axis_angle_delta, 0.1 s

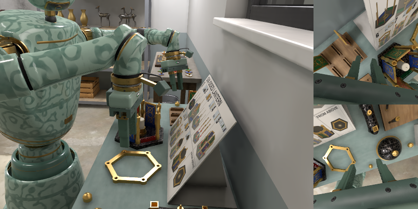R 539 -333 222, 1 0 -100, 3 -100 0, 52. L 586 182 183, 22 -21 -95, -66 -75 1, 25. Base. Camera 709 -823 516, -19 91 -38, 98 22 3

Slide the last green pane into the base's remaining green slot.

right position: 0.0 0.0 0.0
left position: 2.2 5.1 0.3; rotation: 0.02 0.01 1.00 15.0
base: 0.0 0.0 0.0
